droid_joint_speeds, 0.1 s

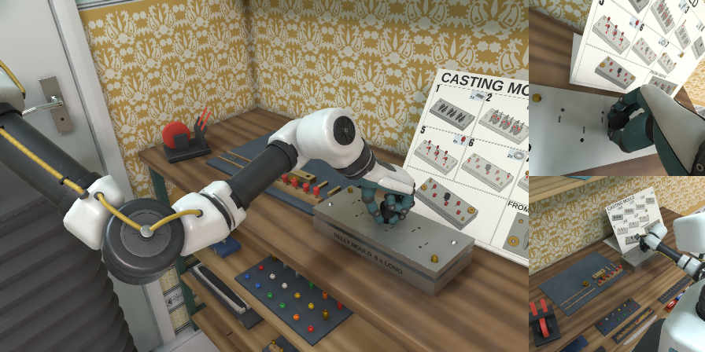R joints 15 47 87 24 -68 39, 493 -571 67, 4 0 -100, 78 -62 3, 7, tips 14 35 123, 26 59 125, 5 55 125, -10 40 59, -20 39 54. Torso joints 332. Base. Camera -99 -854 522, 63 61 -48, 65 -75 -10

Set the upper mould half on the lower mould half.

[-0.01, -0.04, -0.04, -0.04, 0.05, -0.01, 1.00, 0.000, 0.000, 0.000, 0.000, 0.000, 0.000, 0.000, 0.000, 0.000, 0.000, 0.000, 0.000, 0.000, 0.000, 0.000, 0.000, 0.000, 0.000, 0.00]
